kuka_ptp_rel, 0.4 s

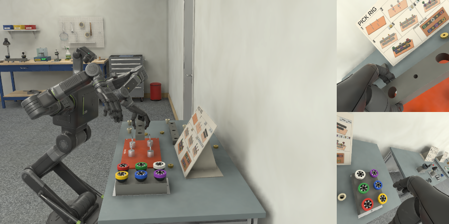R joints 132 71 -93 101 -104 97 -128, 474 -431 322, 0 0 -100, 88 -47 0, 96, tips 15 -12 123, 21 106 124, 4 106 125, -13 107 122, -28 104 102. L joints 118 5 -104 104 76 -91 119, 450 -38 146, 0 1 -100, -94 -35 0, 44, tips 15 -18 124, 24 -77 126, 7 -77 126, -10 -42 56, -22 -42 51. Torso joints 225. Base. Camera 1093 -1653 706, -27 93 -26, 96 28 -1

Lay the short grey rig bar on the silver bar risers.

R: PTP_REL {A1 0.59, A2 -0.17, A3 -1.13, A4 0.10, A5 0.14, A6 -0.41, A7 0.33}
L: PTP_REL {A1 -8.42, A2 -8.70, A3 5.37, A4 -5.22, A5 -5.11, A6 -7.63, A7 2.89}
L: GRIP(29.3)
SET_torso({t1 1.4})
